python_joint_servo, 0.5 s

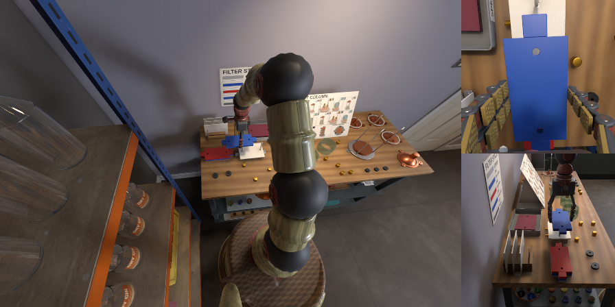R joints 9 23 20 96 1 41 93, 603 -87 157, 0 1 -100, -98 22 0, 81. Torso joints 266. Base. Camera 46 167 925, 52 -19 -83, -34 -94 0
arm.servo_j([0.156, 0.399, 0.345, 1.673, 0.014, 0.723, 1.622])
arm.gripper.move(0.081)
torso.move(0.266)
base.move(0.000, 0.000, 0.000)

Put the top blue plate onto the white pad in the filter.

arm.servo_j([0.296, 0.406, 0.360, 1.672, 0.002, 0.704, 1.492])
arm.gripper.move(0.074)
